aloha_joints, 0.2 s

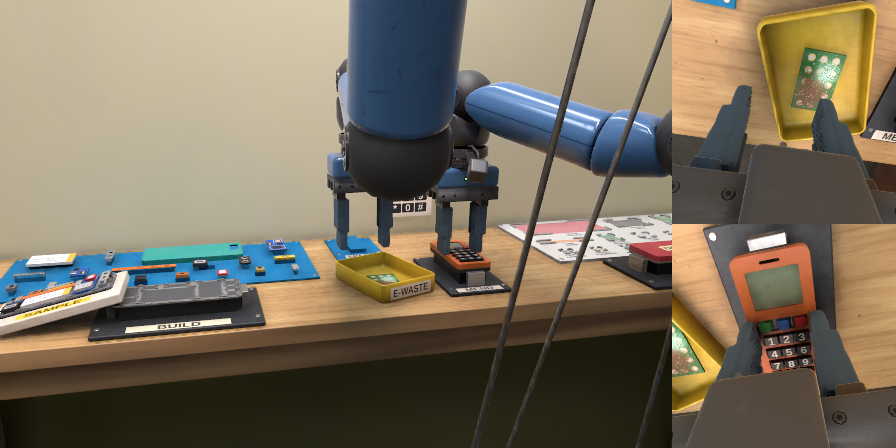R joints -11 -3 105 0 -102 32, 410 -152 51, 1 0 -100, -35 -94 0, 41. L joints -30 11 93 0 -105 9, 445 5 77, 0 0 -100, -35 -94 0, 51. Torso joints 802. Base. Camera -291 524 340, 81 -52 -26, -54 -84 -1
[-0.521, 0.197, 1.629, 0.000, -1.824, 0.161, 0.54, -0.191, -0.048, 1.840, -0.004, -1.786, 0.550, 0.44, 0.802, 0.000, 0.000, 0.000]

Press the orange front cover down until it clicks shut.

[-0.517, 0.208, 1.614, 0.002, -1.824, 0.158, 0.54, -0.188, -0.045, 1.778, 0.000, -1.733, 0.548, 0.44, 0.800, 0.000, 0.000, 0.000]
